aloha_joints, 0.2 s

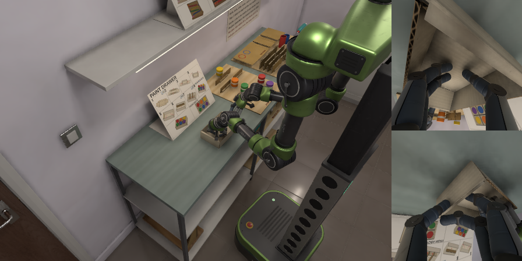R joints -23 -1 89 -22 -52 -100, 515 -18 918, 19 45 -87, -79 60 14, 5, tips 0 -21 145, 12 22 149, -12 -20 116. L joints -14 -6 89 -23 -46 -110, 499 109 882, 19 -33 -93, 80 60 -5, 19, tips 0 19 146, 12 -16 145, -12 -18 147. Torso joints 806. Base. Camera -199 918 2062, 50 -46 -74, -69 -72 -2
[-0.244, -0.105, 1.549, -0.410, -0.803, -1.918, 0.15, 0.000, 0.019, 0.146, 0.012, -0.016, 0.145, -0.012, -0.018, 0.147, -0.404, -0.025, 1.555, -0.381, -0.913, -1.737, 0.04, 0.000, -0.021, 0.145, 0.012, 0.022, 0.149, -0.012, -0.020, 0.116, 0.806, 0.000, 0.000, 0.000]

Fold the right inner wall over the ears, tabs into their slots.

[-0.253, -0.101, 1.500, -0.443, -0.763, -1.867, 0.25, 0.000, 0.019, 0.146, 0.012, -0.039, 0.152, -0.012, -0.018, 0.146, -0.408, -0.017, 1.521, -0.395, -0.880, -1.725, 0.00, 0.000, -0.020, 0.145, 0.012, 0.017, 0.148, -0.012, -0.020, 0.116, 0.805, 0.000, 0.000, 0.000]
